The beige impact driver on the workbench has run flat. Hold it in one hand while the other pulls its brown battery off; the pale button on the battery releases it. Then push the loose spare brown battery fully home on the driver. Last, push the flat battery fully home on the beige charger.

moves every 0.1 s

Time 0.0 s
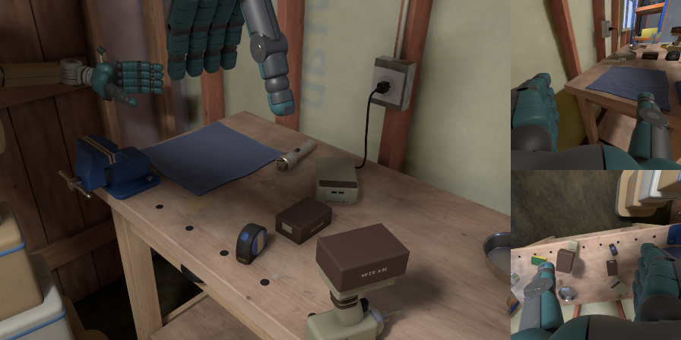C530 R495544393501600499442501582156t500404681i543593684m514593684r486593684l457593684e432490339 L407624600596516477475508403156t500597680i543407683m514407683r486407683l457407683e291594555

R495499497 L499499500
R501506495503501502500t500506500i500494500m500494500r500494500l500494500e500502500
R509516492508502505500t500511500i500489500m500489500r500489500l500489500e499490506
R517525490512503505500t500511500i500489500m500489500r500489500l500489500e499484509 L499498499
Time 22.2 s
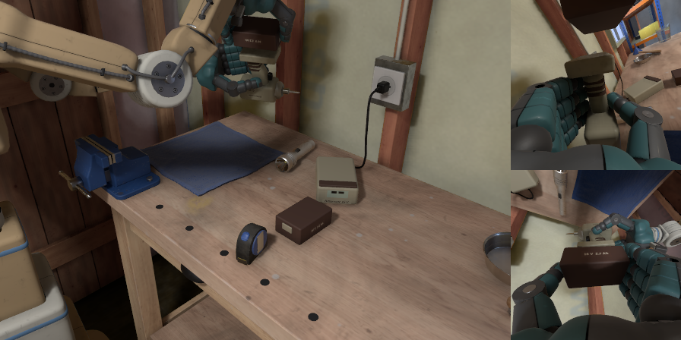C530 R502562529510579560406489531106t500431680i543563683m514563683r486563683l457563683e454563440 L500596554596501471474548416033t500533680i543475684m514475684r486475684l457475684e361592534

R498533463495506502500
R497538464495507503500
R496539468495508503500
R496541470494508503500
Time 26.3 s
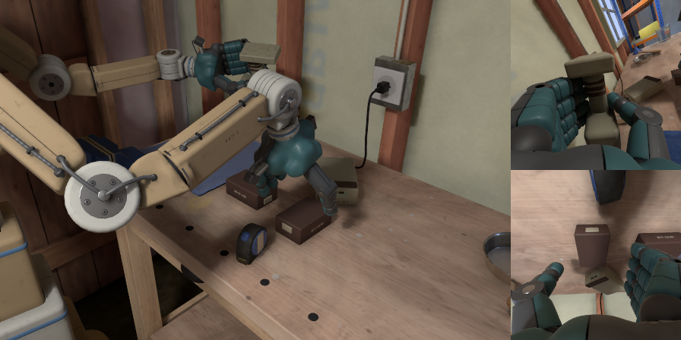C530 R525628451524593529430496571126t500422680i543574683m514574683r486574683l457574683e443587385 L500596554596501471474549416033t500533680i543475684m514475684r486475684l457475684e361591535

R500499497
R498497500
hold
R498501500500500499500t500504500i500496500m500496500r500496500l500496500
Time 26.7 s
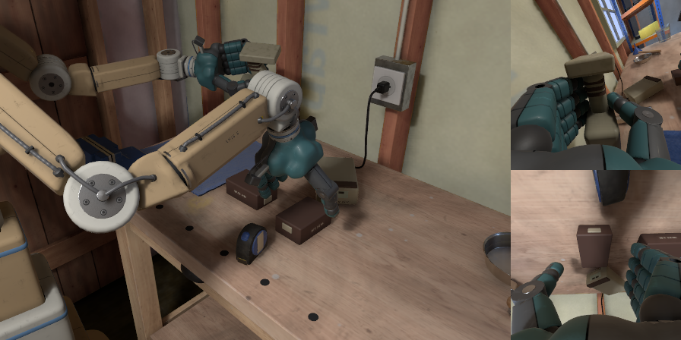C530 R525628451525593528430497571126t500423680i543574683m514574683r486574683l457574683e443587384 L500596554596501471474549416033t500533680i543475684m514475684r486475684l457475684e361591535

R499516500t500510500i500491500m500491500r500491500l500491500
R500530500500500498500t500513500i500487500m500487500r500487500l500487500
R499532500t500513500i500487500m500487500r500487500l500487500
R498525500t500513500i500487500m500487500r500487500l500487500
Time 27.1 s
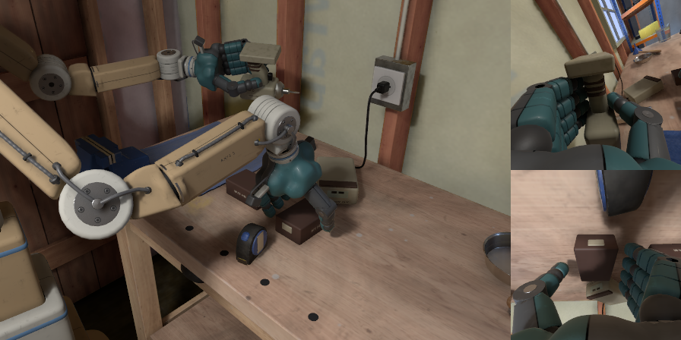C530 R526640451526592528430498571100t500434680i543561683m514561683r486561683l457561683e439591386 L500596554596501471474548416033t500533680i543475684m514475684r486475684l457475684e361591535

R498513499t500513500i500487500m500487500r500487500l500487500
Rt500513500i500488500m500488500r500488500l500488500
R498497500t500513500i500488500m500488500r500488500l500488500
Rt500513500i500495500m500495500r500495500l500495500
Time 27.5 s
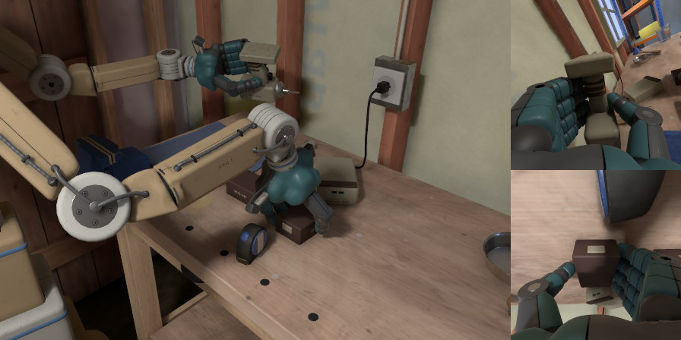C530 R525643451527592528430498571073t500448680i543547683m514547683r486547683l457547683e438592386 L500596554596501471474549416033t500533680i543475684m514475684r486475684l457475684e361591535

Rt500505500i500495500m500499500r500501500l500495500
Rt500501500i500499500m500499500r500499500l500499500
Rt500509499i500495500m500495500r500495500l500496500
Rt500519497i500491499m500491499r500491499l500492499
Rt500526495i500489499m500488499r500488499l500489499
Rm500489498r500489498
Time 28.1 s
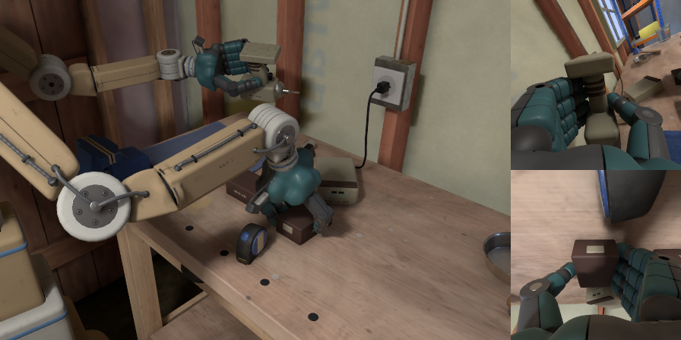C530 R526643450526592528430498571068t500451680i543545683m514545683r486545683l457545683e438592386 L500596554596501471474549416033t500533680i543475684m514475684r486475684l457475684e361591535

Rt500527494i500488498m500488498r500488498l500488498
Rt500526495
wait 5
R498496500
R498488500
R499478500
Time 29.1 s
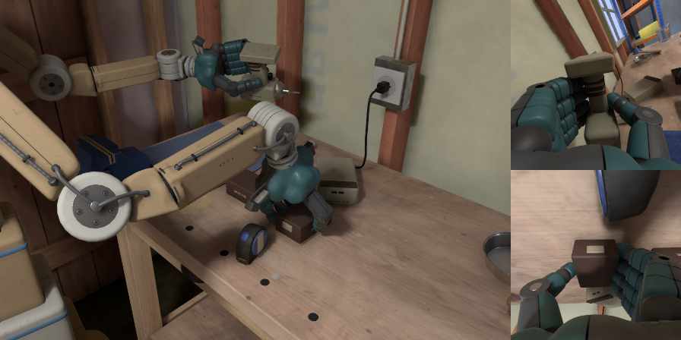C530 R526641451527592528430498571068t500451680i543545683m514545683r486545683l457544683e438592386 L500596554596501471474548416033t500533680i543475684m514475684r486475684l457475684e361591535

R499468500
R498464500
R498475499
R498490500
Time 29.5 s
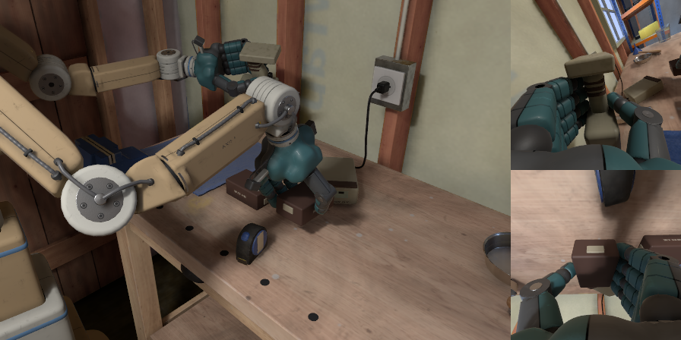C530 R525630451527592528430498571068t500451680i543545683m514545683r486545683l457544683e442588384 L500596554596501471474549416033t500533680i543475684m514475684r486475684l457475684e361591535

hold
hold
R498496499
hold
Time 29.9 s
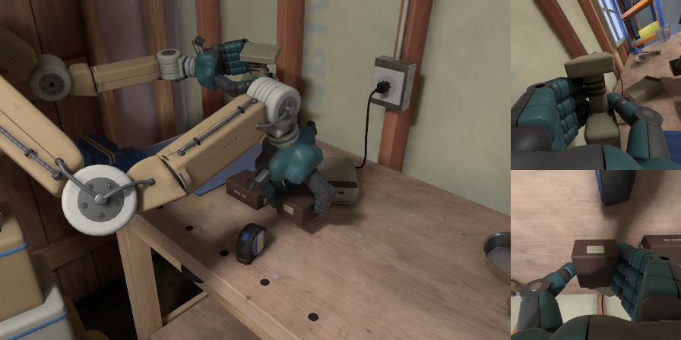C530 R526630451527592528430498571068t500451680i543545683m514545683r486545683l457544683e442588384 L500596554596501471474548416033t500533680i543475684m514475684r486475684l457475684e361591535

R498495497501502502500
R499493494504506505500
R500493491506510508500
R500495489507512510500
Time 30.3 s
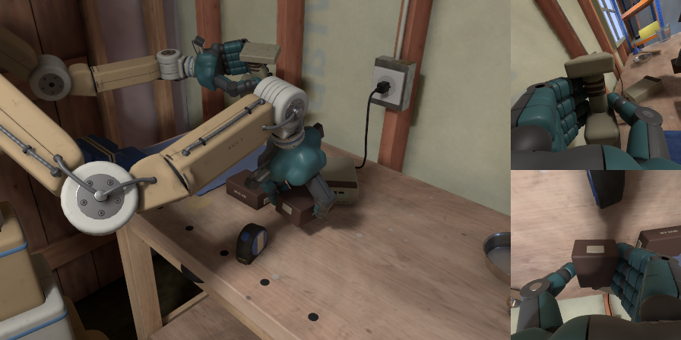C530 R526629448521592532439487578068t500451680i543545683m514545683r486545683l457544683e443586382 L500596554596501471474549416033t500533680i543475684m514475684r486475684l457475684e361592535

R500496488507513511500
R499496488507513512500
R499496488507513511500
R499496487507514511500
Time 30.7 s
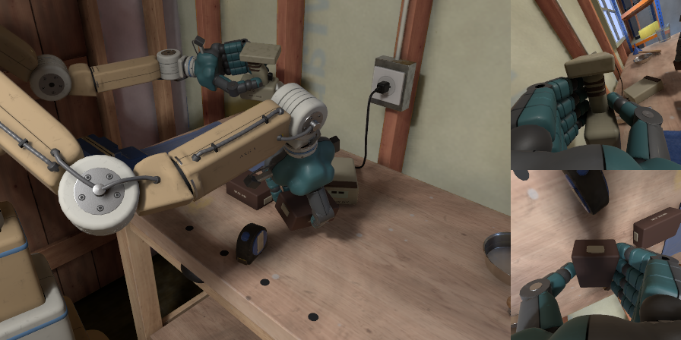C530 R526629443512591539459469586068t500451680i543544683m514545683r486545683l457544683e446581377 L500596554596501471474549416033t500533680i543475684m514475684r486475684l457475684e361592535

R499497487507514511500
R499497487507513511500
R499497487508513511500 Lt500476492i500511496l500511496
R499497487508513511500
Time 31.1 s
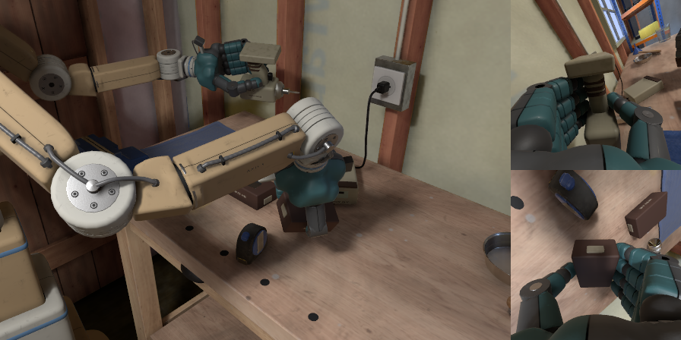C530 R527629437505588548485454587068t500451680i543544683m514544683r486545683l457544683e446577372 L500596554596501471474549416033t500533680i543475684m514475684r486475684l457475684e361592535

R499497487507513511500
R499497487507513511500
R499497487507513511500
R499497487507513511500
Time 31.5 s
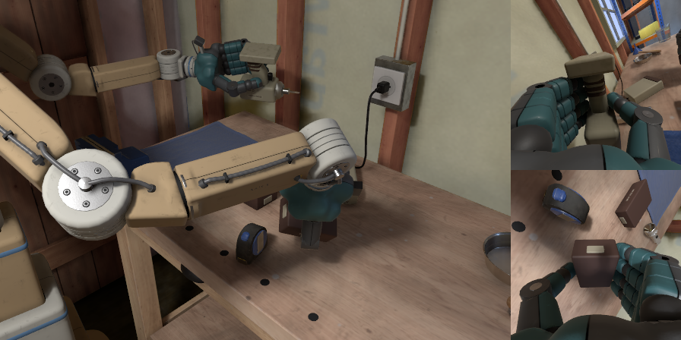C530 R527629432501582557511444582068t500451680i543544683m514544683r486545683l457544683e446575368 L500596554596501471474549416033t500533680i543475684m514475684r486475684l457475684e361592535

R499497488507513511500
R498497487507513511500
R498497487507513511500
R498498487507514511500
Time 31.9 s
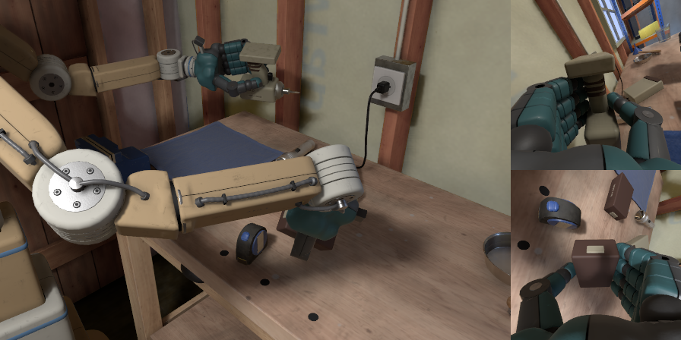C530 R527629427500576566537439570068t500451680i543544683m514544683r486545683l457544683e446573364 L500596554596501471474549416033t500533680i543475684m514475684r486475684l457475684e361591535

R499497488507514511500
R498497488507513511500
R498497487508513511500
R498498487508513511500
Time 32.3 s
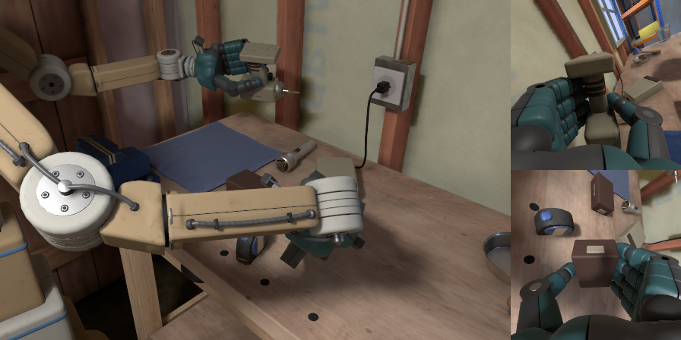C530 R527629422502567574561441553068t500451680i543544683m514544683r486545683l457544683e444572361 L500596554596501471474549416033t500533680i543475684m514475684r486475684l457475684e361591535

R498498487507513511500
R498497488507513511500
R498497488508514511500
R497497487508514512500
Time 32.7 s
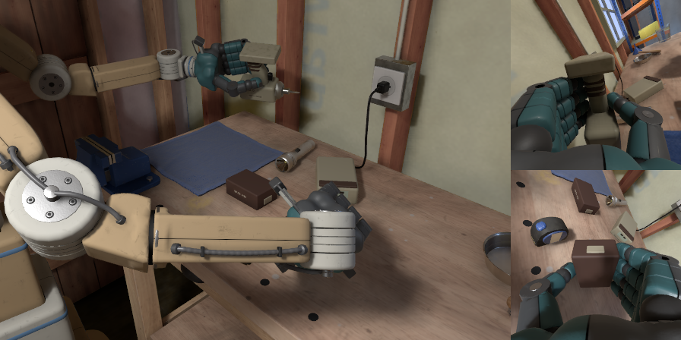C530 R528630416507559580580448532068t500451680i543544683m514544683r486545683l457544683e441572357 L500596554596501471474549416033t500533680i543475684m514475684r486475684l457475684e361591535

R497497488507513511500
R497497488507513511500
R497498488507513511500
R497498488507513511500
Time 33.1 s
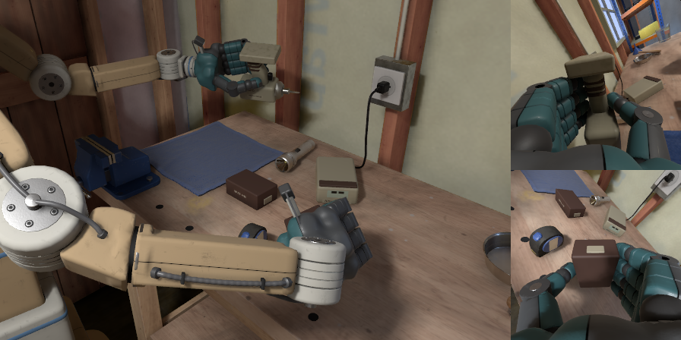C530 R528630411513552584592461509068t500451680i543544683m514545683r486545683l457544683e438573353 L500596554596501471474549416033t500533680i543475684m514475684r486475684l457475684e361591535

R498497488508513511500
R498497488508513511500
R497497488507514511500
R497497489507514511500
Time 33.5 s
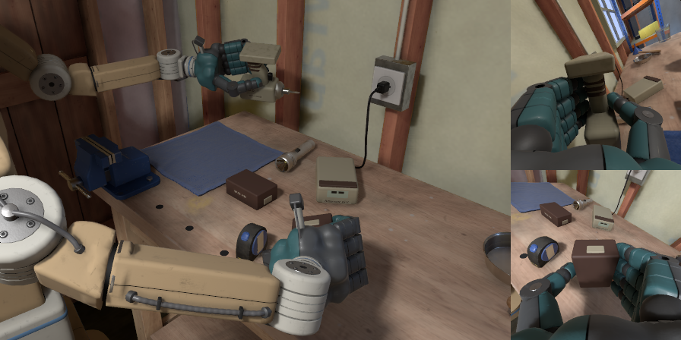C530 R528630406523545586597478486068t500451680i543544683m514545683r486545683l457544683e433574349 L500596554596501471474549416033t500533680i543475684m514475684r486475684l457475684e361591535

R497499488508513511500
R497501488508513511500
R497505490507511510500
R497510493505508507500
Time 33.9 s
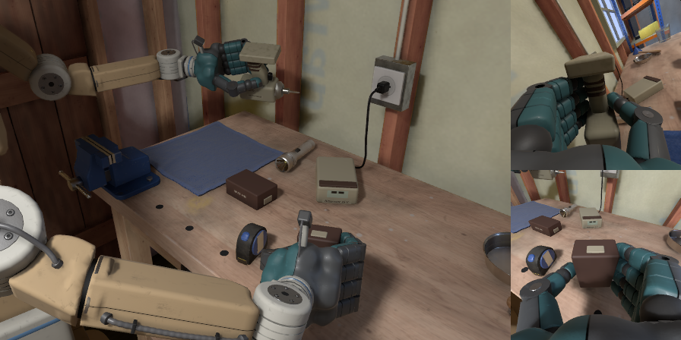C530 R528632402531541586595495468068t500451680i543545683m514545683r486545683l457544683e428575345 L500596554596501471474549416033t500533680i543475684m514475684r486475684l457475684e361591535

R497512497503505503500
R498510500501502501500
R498505501
hold
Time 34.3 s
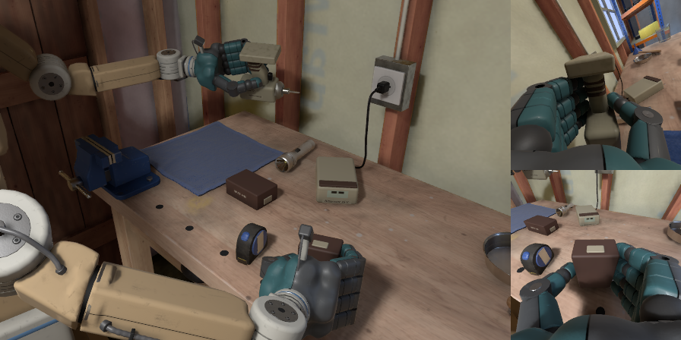C530 R528637401534539586593499464068t500451680i543545683m514545683r486545683l457544683e428578348 L500596554596501471474549416033t500533680i543475684m514475684r486475684l457475684e361591535

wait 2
Rt500519497i500491499m500491499r500491499l500491499
Rt500507500i500497500m500497500r500497500l500497500
R497498499t500499500i500501500m500501500r500501500l500501500
Rt500499500i500501500m500501500r500501500l500501500
Rt500498500i500502500m500502500r500502500l500502500
Rt500498500i500502500m500502500r500502500l500502500
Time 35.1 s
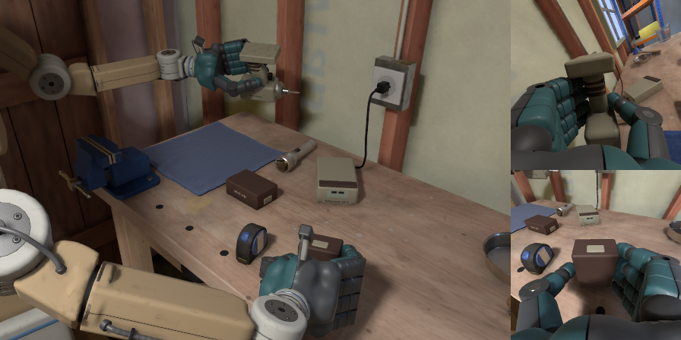C530 R528637401533540586593499464073t500449680i543547684m514547684r486547684l457547684e428577348 L500596554596501471474548416033t500533680i543475684m514475684r486475684l457475684e362591535

Rt500495500i500506500m500506500r500506500l500506500
R498497501499500500500t500488500i500511500m500511500r500512500l500511500
R498496502494500502500t500485500i500515500m500515500r500515500l500515500
R498495502489500504500t500488500
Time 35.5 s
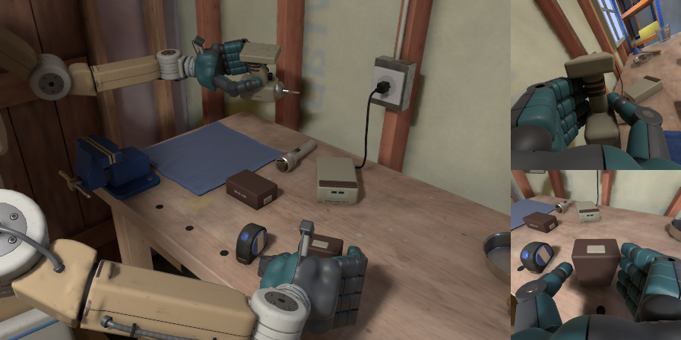C530 R528637401532545583593499464095t500438680i543559684m514559684r486559684l457559684e428577347 L500596554596501471474549416033t500533680i543475684m514475684r486475684l457475684e362591535

R499495502485500505500t500493500
R499496503483500506500
R499495503482500506500
R499496503482499506500
